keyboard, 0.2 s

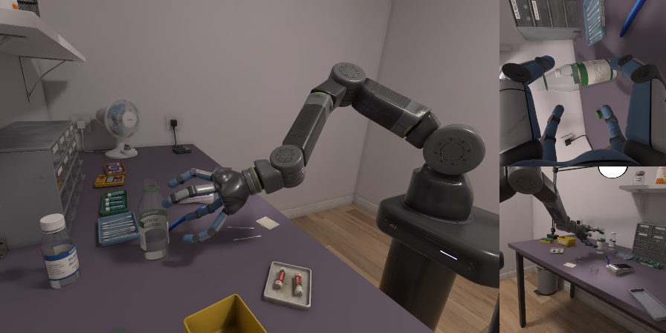R -134 261 474, -91 39 -17, 40 65 -64, 111, tips 0 -65 147, 63 0 147, 0 62 147, -63 0 147. Camera 375, 2 31 95, 100 -5 0

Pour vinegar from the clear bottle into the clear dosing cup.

> a19 f18 s3 k1 j3 z7 thumb 0 -8 0 index 13 0 0 middle 0 14 0 ring -14 0 0
